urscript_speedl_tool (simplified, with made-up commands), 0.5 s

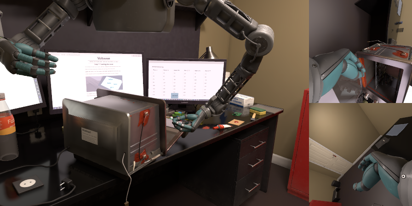R -271 73 667, 92 26 30, 24 24 -94, 52, tips 15 13 125, 24 81 126, 6 80 125, -10 40 66. L 101 371 1076, -100 -6 3, 6 -82 58, 0, tips 15 -41 124, 23 -50 125, 6 -50 125, -10 -41 61. Base. Camera 522, 0 26 97, 100 -2 0

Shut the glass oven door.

right: speedl(in_tool([0.000, 0.000, 0.000, 0.00, 0.00, 0.00]), a=5)
right: rq_move(116)
right: set_thumb([0.000, 0.000, 0.000])
right: set_index([0.000, 0.000, 0.000])
right: set_middle([0.000, 0.000, 0.000])
right: set_ring([0.000, 0.000, 0.000])
left: speedl(in_tool([-0.010, -0.014, -0.110, -0.24, -0.49, 0.83]), a=5)
left: rq_move(255)
left: set_thumb([0.000, 0.000, 0.000])
left: set_index([0.000, 0.000, 0.000])
left: set_middle([0.000, 0.000, 0.000])
left: set_ring([0.000, 0.000, 0.000])
set_base([0.000, 0.000, 0.000])
